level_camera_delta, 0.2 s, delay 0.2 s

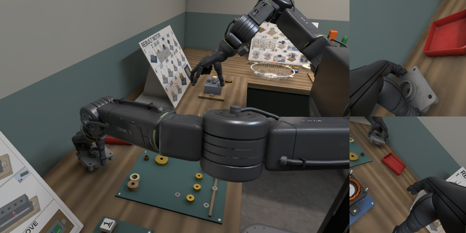R 120 309 749, 0 100 0, -100 0 10, 81, tips 13 -11 103, 20 88 105, 6 90 105, -8 34 56, -18 33 50. L -215 434 510, 0 100 0, 73 0 -68, 73, tips 12 3 105, 21 -83 106, 6 -82 105, -8 -34 48, -18 -34 44. Base. Camera 482, 1 51 86, 100 -2 0

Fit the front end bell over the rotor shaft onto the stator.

R500500500500500500500i500501500m500500500r500500500l500500499 L576444474500483500485t501479501i498511502m500510500r500500500l500500500 B500500500
